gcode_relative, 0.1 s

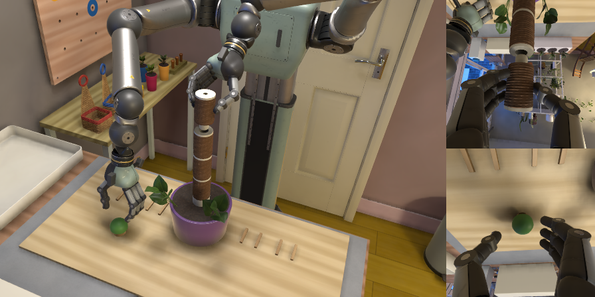R 707 -206 89, 24 -1 -97, 0 100 -1, 68, tips 0 -43 145, 23 42 147, 0 42 147, -23 42 146. L 599 5 429, 80 -9 -59, 12 99 1, 41, tips 0 28 144, 23 -26 146, 0 -30 147, -23 -28 146. Base. Camera 1365 311 901, -77 -26 -59, -36 93 6

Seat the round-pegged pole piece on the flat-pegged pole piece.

T1 G91 G1 X0.0 Y0.0 Z0.0 A0.0 B0.0 C0.0 S68.5
T2 G91 G1 X0.2 Y0.2 Z-2.0 A0.2 B0.1 C0.0 S26.7
